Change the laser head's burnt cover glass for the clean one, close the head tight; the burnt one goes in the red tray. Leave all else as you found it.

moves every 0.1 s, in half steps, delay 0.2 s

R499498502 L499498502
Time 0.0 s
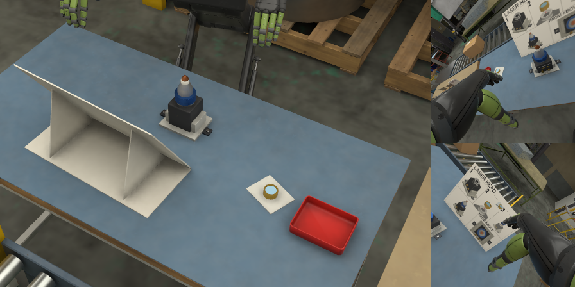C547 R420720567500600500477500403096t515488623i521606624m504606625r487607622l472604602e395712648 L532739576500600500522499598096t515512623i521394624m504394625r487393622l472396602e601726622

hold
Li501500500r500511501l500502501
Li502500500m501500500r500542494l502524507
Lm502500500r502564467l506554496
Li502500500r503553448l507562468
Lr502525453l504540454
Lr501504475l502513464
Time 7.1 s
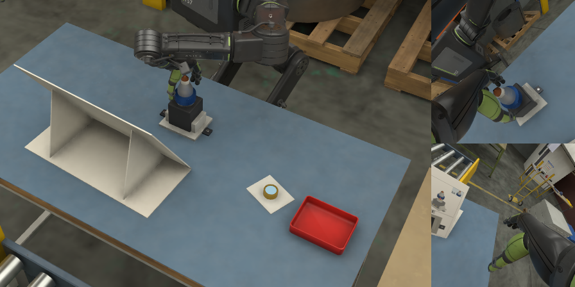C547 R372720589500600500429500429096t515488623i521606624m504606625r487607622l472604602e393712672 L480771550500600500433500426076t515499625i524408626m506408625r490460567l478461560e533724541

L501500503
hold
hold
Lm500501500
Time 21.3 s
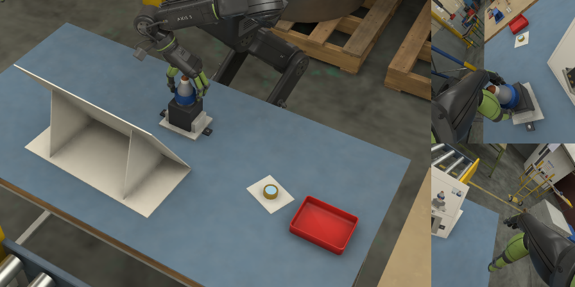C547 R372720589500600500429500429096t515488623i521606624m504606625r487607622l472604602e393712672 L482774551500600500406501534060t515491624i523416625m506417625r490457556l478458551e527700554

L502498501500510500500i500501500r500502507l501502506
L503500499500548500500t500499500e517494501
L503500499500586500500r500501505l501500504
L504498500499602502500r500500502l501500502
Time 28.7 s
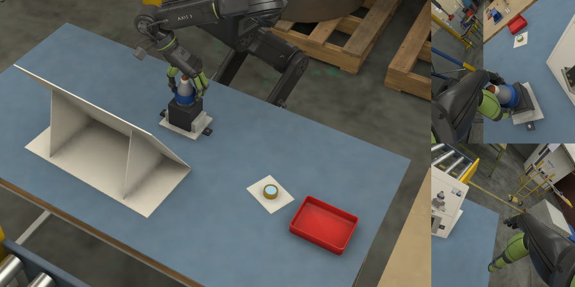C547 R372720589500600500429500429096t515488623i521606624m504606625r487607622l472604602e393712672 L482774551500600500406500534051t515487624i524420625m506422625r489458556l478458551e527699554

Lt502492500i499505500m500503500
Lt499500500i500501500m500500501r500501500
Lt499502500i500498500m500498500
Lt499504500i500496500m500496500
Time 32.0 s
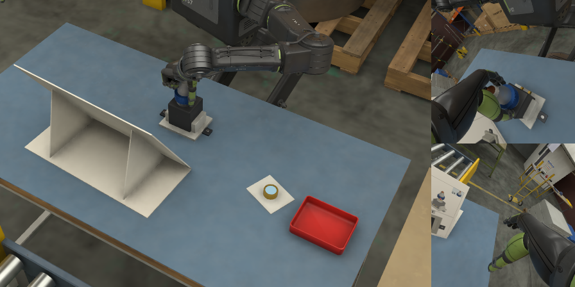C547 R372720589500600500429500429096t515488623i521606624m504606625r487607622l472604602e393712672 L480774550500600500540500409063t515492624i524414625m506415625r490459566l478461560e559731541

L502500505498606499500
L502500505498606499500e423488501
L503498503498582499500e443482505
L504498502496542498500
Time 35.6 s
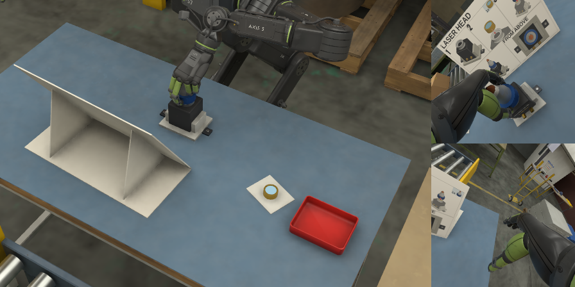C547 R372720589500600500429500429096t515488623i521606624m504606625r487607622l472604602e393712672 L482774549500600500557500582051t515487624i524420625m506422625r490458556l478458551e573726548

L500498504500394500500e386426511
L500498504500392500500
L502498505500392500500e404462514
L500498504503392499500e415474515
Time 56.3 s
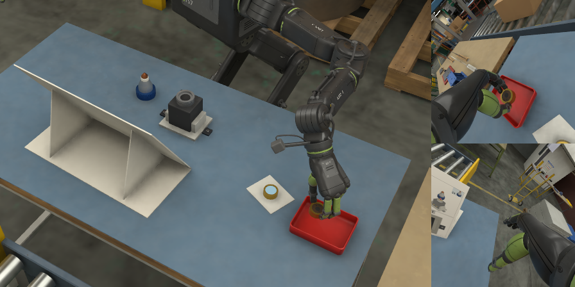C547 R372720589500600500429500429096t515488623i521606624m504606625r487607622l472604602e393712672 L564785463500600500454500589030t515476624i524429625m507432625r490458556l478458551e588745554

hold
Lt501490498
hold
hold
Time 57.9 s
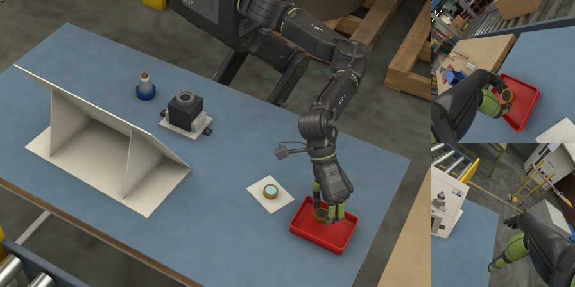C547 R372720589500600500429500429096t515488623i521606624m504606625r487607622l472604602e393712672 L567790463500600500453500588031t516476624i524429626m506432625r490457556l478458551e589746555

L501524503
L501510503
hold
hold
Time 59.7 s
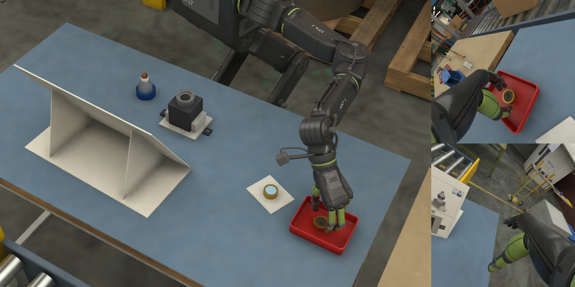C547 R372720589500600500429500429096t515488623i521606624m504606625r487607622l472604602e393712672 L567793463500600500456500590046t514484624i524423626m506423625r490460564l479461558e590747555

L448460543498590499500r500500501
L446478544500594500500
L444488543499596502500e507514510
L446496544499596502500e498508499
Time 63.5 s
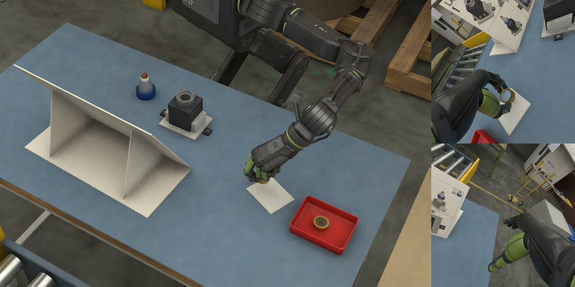C547 R372720589500600500429500429096t515488623i521606624m504606625r487607622l472604602e393712672 L531787493500600500598500520031t515476624i524429625m506431625r490460560l479460554e593749558

L434456574t501487497i499509498l500499498
L434458574r499499499
L434458576t501486497i499511498m500506498r499499499l500499499
L433458577i499510498
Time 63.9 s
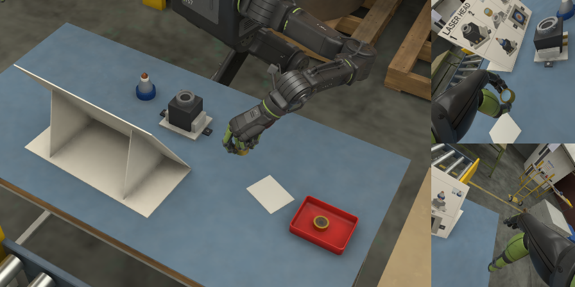C547 R372720589500600500429500429096t515488623i521606624m504606625r487607622l472604602e393712672 L517778508500600500598500521031t515475624i524429626m506431625r491460558l479459552e594750559

L433456577500502500500
L434456576r500499499
Re500500500 L434458574t501488497i499509498m501504499e472464479
L434460576t501486497r500498499
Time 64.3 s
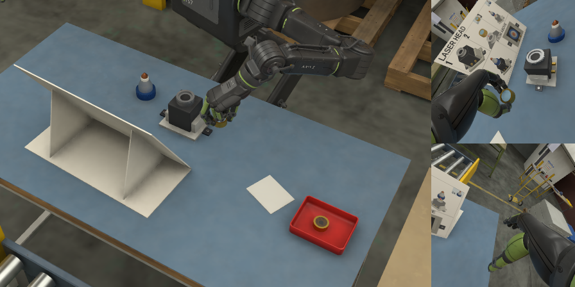C547 R372720589500600500429500429096t515488623i521606624m504606625r487607622l472604602e393712672 L503769524500600499598500520030t515476624i524429626m506432625r490459557l478459551e592747557

L434460576i498510498m500505499
L437474573t501490498i498508498m500503499
L440488567
L455508552502500501500
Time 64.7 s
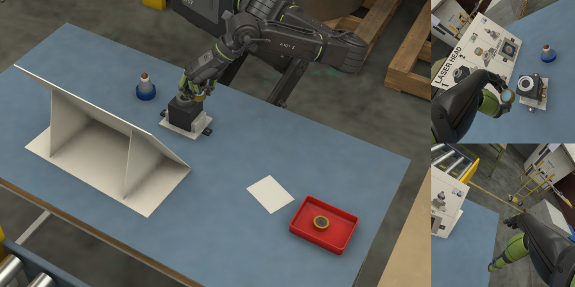C547 R372720589500600500429500429096t515488623i521606624m504606625r487607622l472604602e393712672 L489761539500600499598500520030t515476624i524429626m506431625r490457556l478459551e585738552

L475526533
L492532514
L498522504
L499514502
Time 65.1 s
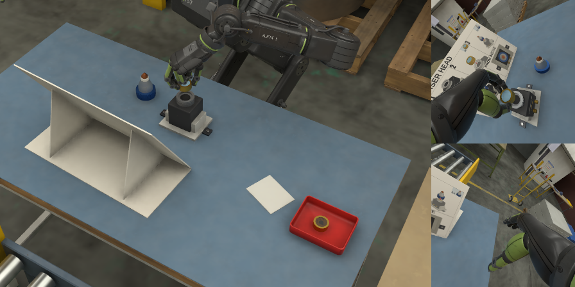C547 R372720589500600500429500429096t515488623i521606624m504606625r487607622l472604602e393712672 L481764549500600500598500520031t515476624i523429626m506431625r490457556l478459551e579733549

L499508502
L501506503e501496503
L501504503
hold
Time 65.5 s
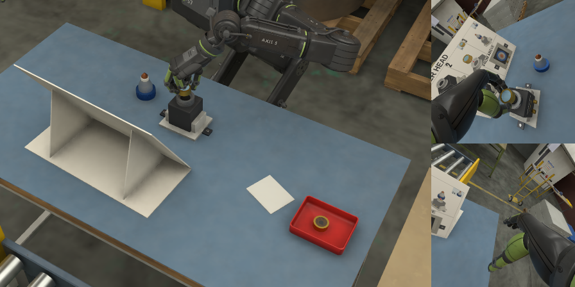C547 R372720589500600500429500429096t515488623i521606624m504606625r487607622l472604602e393712672 L481768549500600500598500520031t515476624i523429626m506431625r490457556l478459551e579734549

L501500503
hold
hold
hold
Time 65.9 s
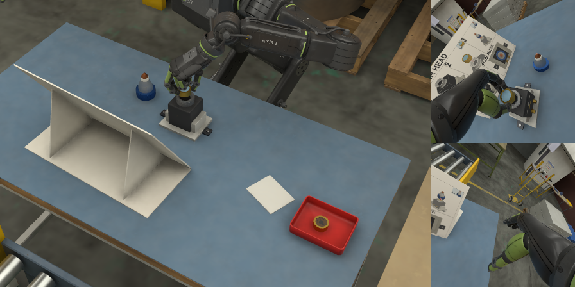C547 R372720589500600500429500429096t515488623i521606624m504606625r487607622l472604602e393712672 L481769549500600500598500520031t515476624i523429626m506431625r490457556l478459551e579734549

hold
L501502503503500497500
L503506503510500493500
L502508501512500492500
L500508500512500492500
L499506502
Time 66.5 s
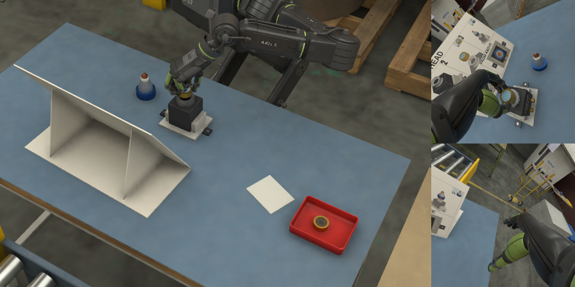C547 R372720589500600500429500429096t515488623i521606624m504606625r487607622l472604602e393712672 L481770549503600505598496520031t515476624i523429626m506431625r490457556l478459551e579734549

L499504502
L500502500
L500502500
L498502499
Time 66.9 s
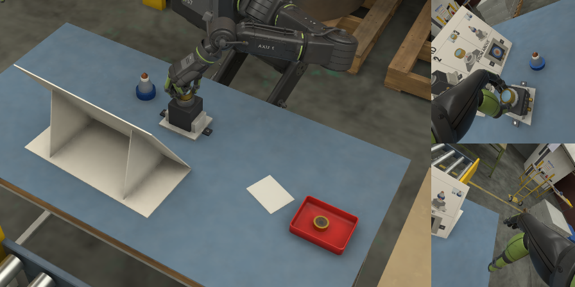C547 R372720589500600500429500429096t515488623i521606624m504606625r487607622l472604602e393712672 L481771549506599509598492519031t515476624i523429626m506431625r490457556l478459551e577733548

hold
L499500502497500501500
L500500504494500504500
L502502505490500507500
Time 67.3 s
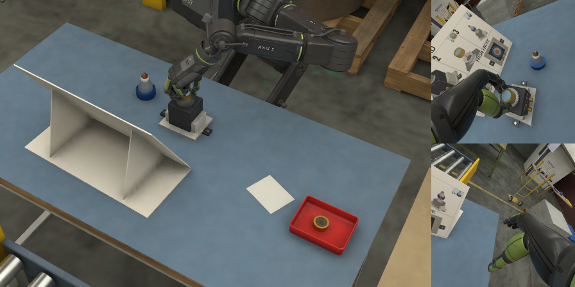C547 R372720589500600500429500429096t515488623i521606624m504606625r487607622l472604602e393712672 L481772548506599509598492519031t515476624i523430625m506432625r490457556l478459551e577733548

L502502505490500507500
L502500505491500505500
L502500505491500505500
hold
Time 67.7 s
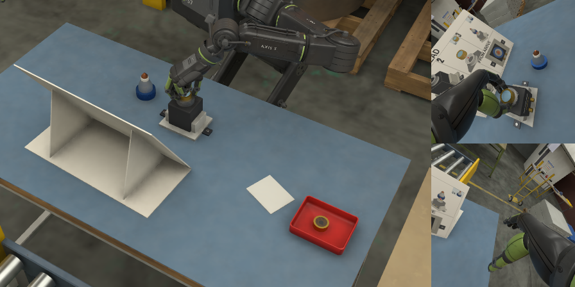C547 R372720589500600500429500429096t515488623i521606624m504606625r487607622l472604602e393712672 L481773549502600503598498520031t515476624i523430625m506432625r490457556l478459551e579735549

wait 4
L501500503
hold
hold
L501500503t501494499i500504500m500501500
L501500503500498500500t500501500i500501500m500500501
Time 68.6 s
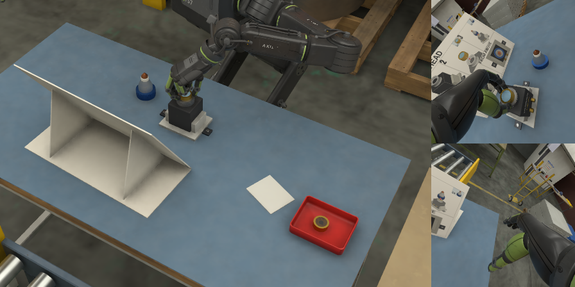C547 R372720589500600500429500429096t515488623i521606624m504606625r487607622l472604602e393712672 L481773549500600500598500520031t515476624i523429625m506432625r490457556l478459551e580736550

Lt500502500i500498500m500498500
Lt500504500i500496500m500496500
L501500503500498500500t500510500i500489500m500488500r500501502l500501502
L501496503t500524499i500475499m500476500r500500504l500501504
L499474506500502500500t500519500i500478499m500471500r500501504l500501503
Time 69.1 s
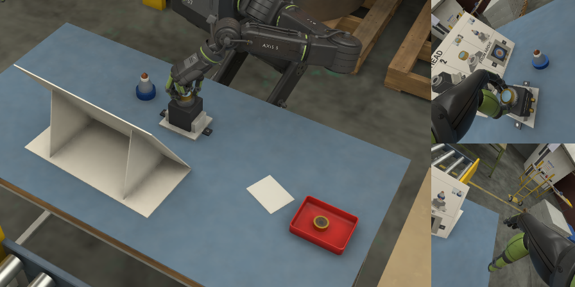C547 R372720589500600500429500429096t515488623i521606624m504606625r487607622l472604602e393712672 L481773549500600500598500521035t515479625i524428626m506431624r490457556l478459551e580736550

L495454517500506500500t500511499i500489499m500483499r500502506l501501505
L484452550500512500500t500502500i500501500m500497500r500502505
L475466581500516500500m500504501r500501504l501501504e468454494
L462488597498520499500m500504501r500500502l500500502e453450488
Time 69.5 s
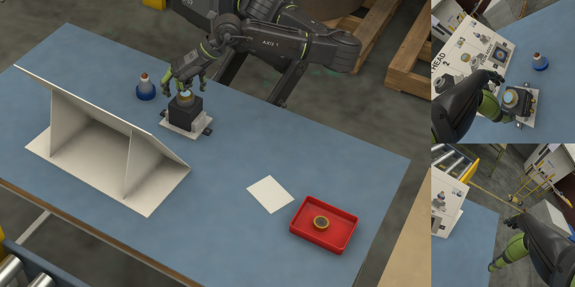C547 R372720589500600500429500429096t515488623i521606624m504606625r487607622l472604602e393712672 L481769550500600500598500519080t515499624i524404625m506403624r490458561l478460555e580735549

L448506593500522500500r500500502e436452482
L428518578503522499500l500500501e413450479
L411520559502522501500
L406524539500520500500
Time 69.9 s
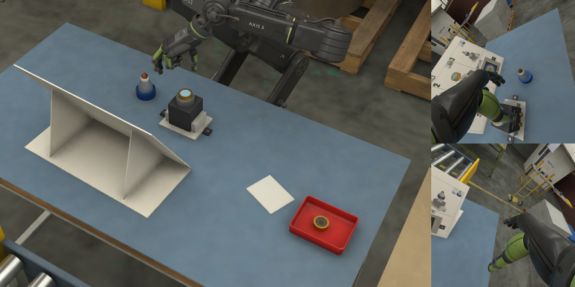C547 R372720589500600500429500429096t515488623i521606624m504606625r487607622l472604602e393712672 L473766568500600499600500506077t515499624i524408625m506407625r490459565l479461559e570725547

L412528526499518502500
L438534516501512503500
L468536508501506503500
L490524502
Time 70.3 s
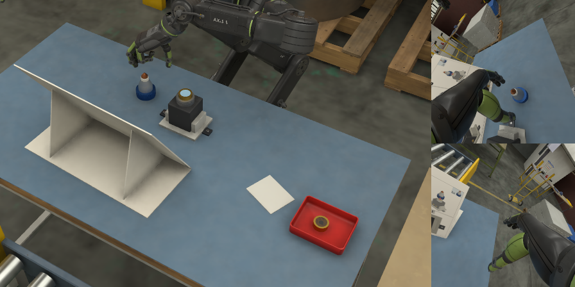C547 R372720589500600500429500429096t515488623i521606624m504606625r487607622l472604602e393712672 L454771578501600500600499490076t515499624i524408625m506407625r490460566l479461560e548717543

hold
hold
hold
L500498500
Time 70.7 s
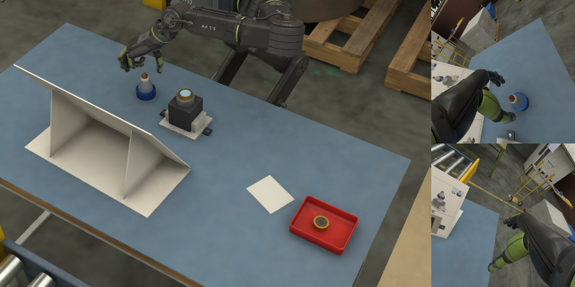C547 R372720589500600500429500429096t515488623i521606624m504606625r487607622l472604602e393712672 L450777579500600500599500488076t515499624i524408625m506407625r490460566l479461560e542719542

hold
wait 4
L502496501
hold
hold
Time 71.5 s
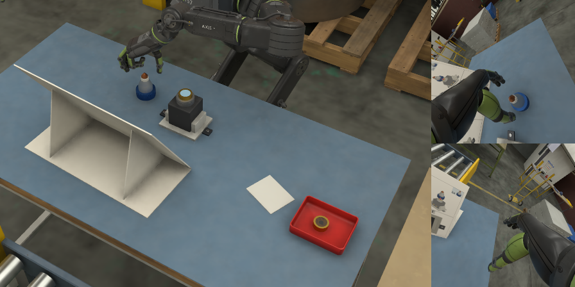C547 R372720589500600500429500429096t515488623i521606624m504606625r487607622l472604602e393712672 L450777579500600500599500488076t515499624i524408625m506407625r490460566l479461560e542719542

hold
L500518500e496502498
L500540500e493510495
L500560500e488520492
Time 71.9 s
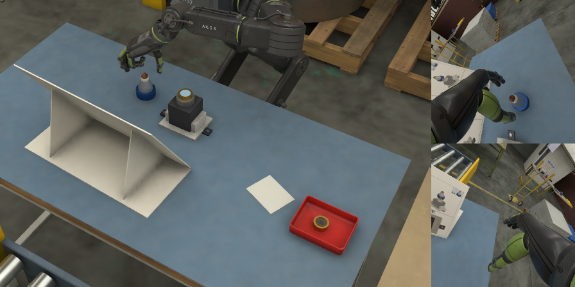C547 R372720589500600500429500429096t515488623i521606624m504606625r487607622l472604602e393712672 L450777578500600500599500488076t515499624i524408625m506407625r490460566l479461560e543719542

L502570501
L502564501
L502554501
L502540501
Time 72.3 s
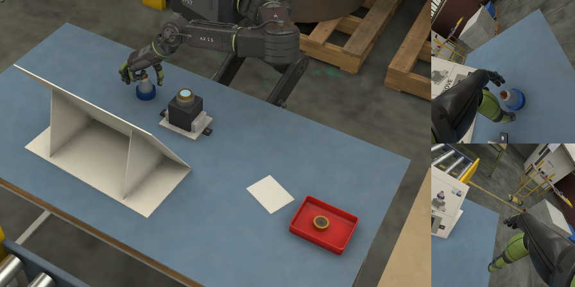C547 R372720589500600500429500429096t515488623i521606624m504606625r487607622l472604602e393712672 L450790578500600500599500488076t515499624i524408625m506407625r490460566l479461560e540723541

L501530503
L501516503
hold
L502498501
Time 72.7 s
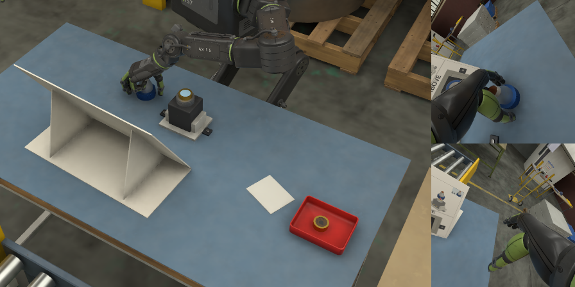C547 R372720589500600500429500429096t515488623i521606624m504606625r487607622l472604602e393712672 L450799578500600500599500488076t515499624i524408625m506407625r490460566l479461560e538728539

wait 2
Lt500489500i500512500m500512500
hold
Lt500489500i500511500m500512500
Lt500491500i500505500
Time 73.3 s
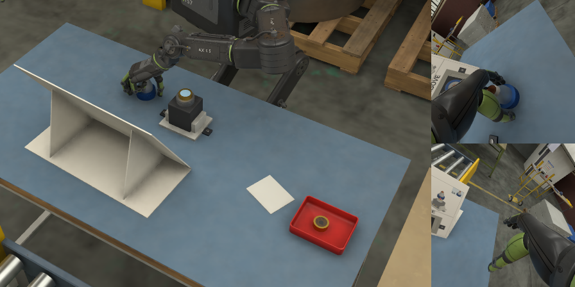C547 R372720589500600500429500429096t515488623i521606624m504606625r487607622l472604602e393712672 L450799578500600500599500488066t515494625i524414626m506413625r490460566l479461560e538729539

Lt500502500i500501500m500502500
Lt501491499i499506499m500504499r500500499l500500499
Lt502479497i499512499m500509498r500500497l501500497
Lt503468493i498516497m500513496
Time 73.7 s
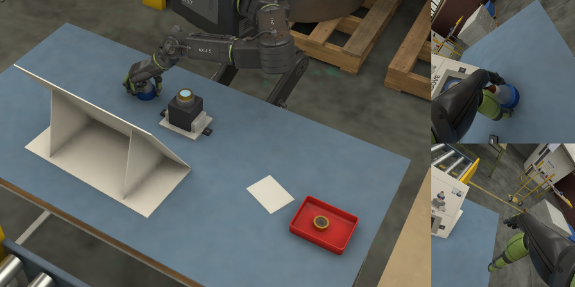C547 R372720589500600500429500429096t515488623i521606624m504606625r487607622l472604602e393712672 L450799578500600500599500488053t514489625i524419625m506421625r490460566l479461559e538729539

L501486503t502471494r500500497
L501466503i499518497m500513497r500500497l501500498
L502438501500498500500t502475496i499516498m500512498l501500498e513464510
L504412500500494500500t502477496i499514498m500510498r500500497l500500498e520454515
L512400492500478500500t502480497i498512499m499509498r500500497l500500498e526450520
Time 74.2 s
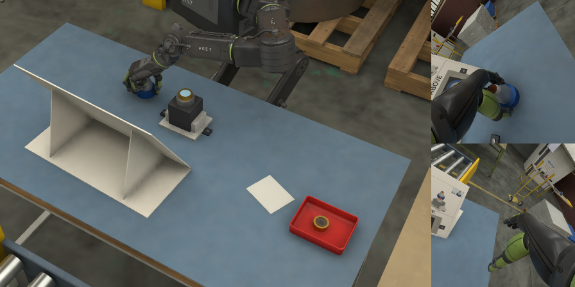C547 R372720589500600500429500429096t515488623i521606624m504606625r487607622l472604602e393712672 L450796578500600500599500488049t514486624i524420625m506423625r490460562l479461556e539727539

L523404484500454500500t502483498i499511499m499507499l500500498
L533418475500430500500t502485498i499510499m500506499r500499497l500499498
L539438471500416500500t502487499i499509499m500505499l500499498
L541458468501408498500e505448528
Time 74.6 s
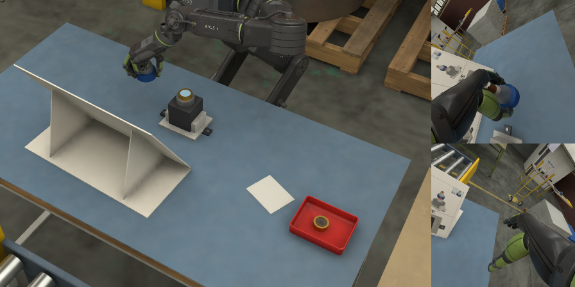C547 R372720589500600500429500429096t515488623i521606624m504606625r487607622l472604602e393712672 L452777576500600500600500506050t514487624i524420626m506424625r490460559l479461554e545717543

L540470465499406497500r500499499l500499499e491444529
L542478464499404497500t501485498e480448530
L542484464498404499500t501484498i499510499r499499499l500499499e473454527
L542488464498404499500m500506499r499499499e466460527
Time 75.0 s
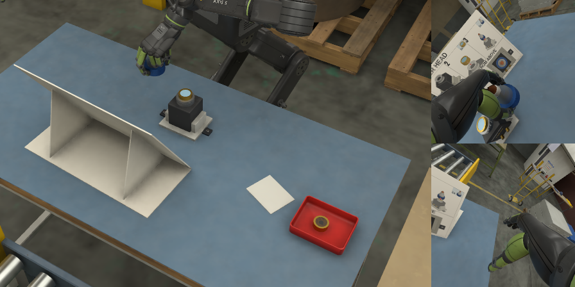C547 R372720589500600500429500429096t515488623i521606624m504606625r487607622l472604602e393712672 L461767569500600501576500565051t515488625i524421626m506424625r490459557l479460552e548707549

L542488464499404497500t501484498e465464524
L544490465499404497500r500499499e465472520
L542494464498406499500e467480516
L542498464500406500500e471488511
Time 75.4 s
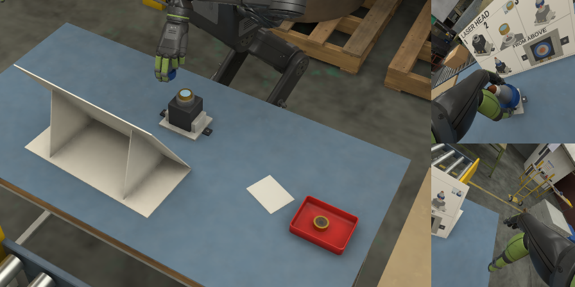C547 R372720589500600500429500429096t515488623i521606624m504606625r487607622l472604602e393712672 L470764561500600500516500599050t515487625i524421626m506424625r490458556l478459551e542698555

L541502466501408498500e474494504
L536510472499422497500e477502498
L524520480499446497500e483508495
L514520489500470500500e487508494
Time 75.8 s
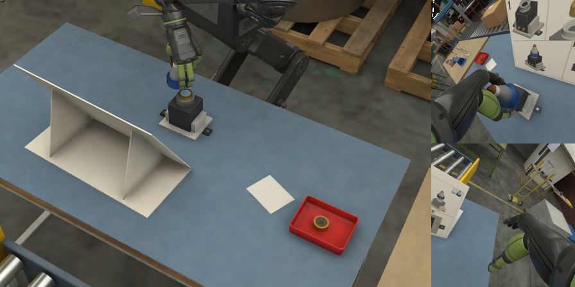C547 R372720589500600500429500429096t515488623i521606624m504606625r487607622l472604602e393712672 L478764553499600500449499586050t515487625i524421626m506424626r490457556l478459551e537695557

L508508497500488500500
L504500502
hold
hold
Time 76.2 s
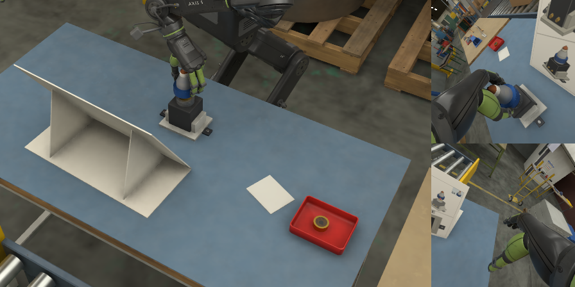C547 R372720589500600500429500429096t515488623i521606624m504606625r487607622l472604602e393712672 L482767550500600500428500569050t515487625i524421626m506424626r490457556l478459551e535696556

hold
L501508503
L503516503
L505518504
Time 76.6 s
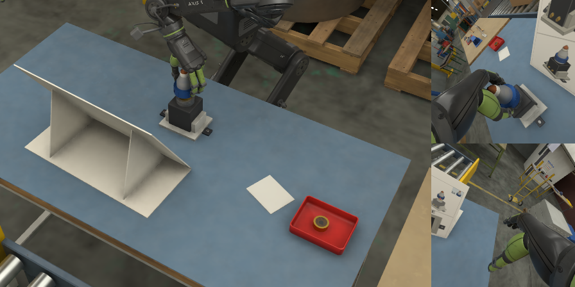C547 R372720589500600500429500429096t515488623i521606624m504606625r487607622l472604602e393712672 L482768550500600500428500569050t515487625i524421626m506424626r490457556l478459551e535696556

L503516503
L502512501
L502510501500504500500
L500504500500526500500
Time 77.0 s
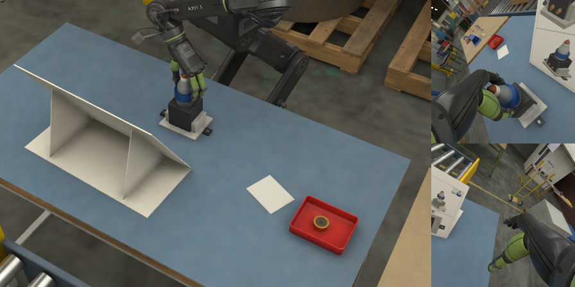C547 R372720589500600500429500429096t515488623i521606624m504606625r487607622l472604602e393712672 L482772550500600500428500569050t515487625i524421626m506424626r490457556l478459551e534698555

L499500497499548502500
L499500497499560502500
L499500497500564500500
L499500497500580500500e569520491
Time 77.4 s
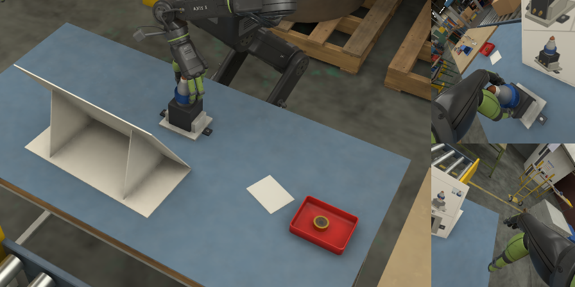C547 R372720590500600500429500429096t515488623i521606624m504606625r487607622l472604602e393712672 L482773550500600500446500584050t514487624i524421626m506424625r490457556l478459551e536699554

L498500499500598500500e596548481
L498500499499606502500
L498500499501606503500
L497498501500606500500
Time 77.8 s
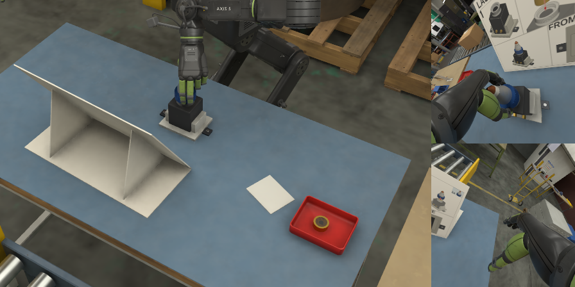C547 R372720589500600500429500429096t515488623i521606624m504606625r487607622l472604602e393712671 L482773549501600500496500600050t513487624i524421626m506423626r490457556l478459551e551705551

L497498501500602500500
L497498503499600502500
L497498503499596502500
L497498503500592500500
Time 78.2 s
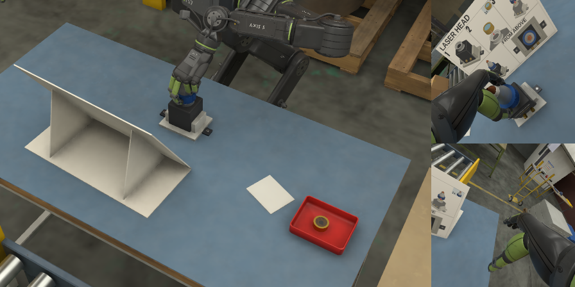C547 R372720589500600500429500429096t515488623i521606624m504606625r487607622l472604602e393712671 L482773549501600500574499568050t513488624i524421626m506424625r490457556l478459551e573723549

L498498504500590500500t504484498m500506498
L498498504499592502500
L498498504497592501500e475514482
L498498505498596499500
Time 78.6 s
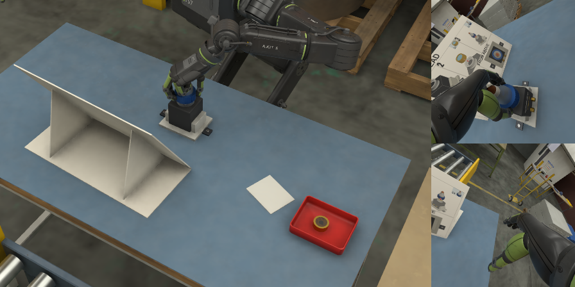C547 R372720589500600500429500429096t515488623i521606624m504606625r487607622l472604602e393712672 L481773548500600500600500506050t514488624i524421626m506424625r490457556l478459551e580734550

L499498506500602500500
L499498508500608500500t501483498i499511498
L499498508500608500500m501507498
L501498507498608499500e409484473
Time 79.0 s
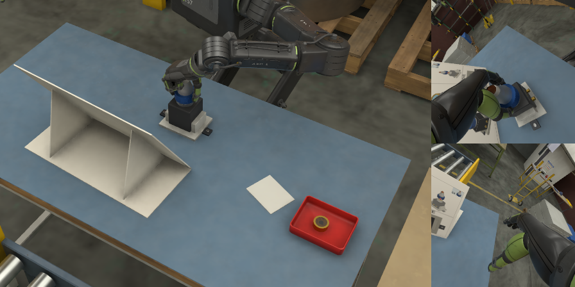C547 R372720589500600500429500429096t515488623i521606624m504606625r487607622l472604602e393712672 L480773549500600500579500439050t515487624i523420626m506423625r490457556l478459551e572734545

L501498507498608499500
L502498505498606499500e408482485
L505498504500606500500e409478493
L505498504500600500500
